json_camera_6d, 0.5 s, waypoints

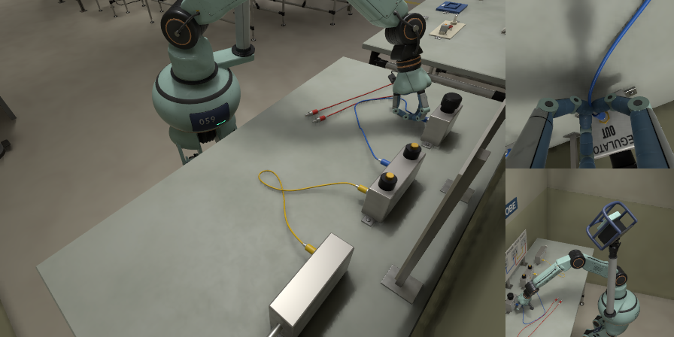R 475 -143 869, 32 86 39, 88 -12 -46, 1, tips 0 -2 130, 9 7 131, -12 0 131. Camera 1430, -6 -71 -71
{"arm": {"position": [0.475, -0.143, 0.869], "rotation": [0.347, -0.491, 0.799, 0.880, -0.124, -0.458], "gripper": 0.001, "thumb": [0.000, -0.002, 0.130], "index": [0.009, 0.007, 0.131], "middle": [-0.012, 0.000, 0.131]}}

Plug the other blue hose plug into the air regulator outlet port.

{"arm": {"position": [0.473, -0.143, 0.871], "rotation": [0.347, -0.490, 0.800, 0.881, -0.123, -0.457], "gripper": 0.020, "thumb": [0.000, -0.018, 0.132], "index": [0.016, 0.009, 0.133], "middle": [-0.016, 0.009, 0.133]}}
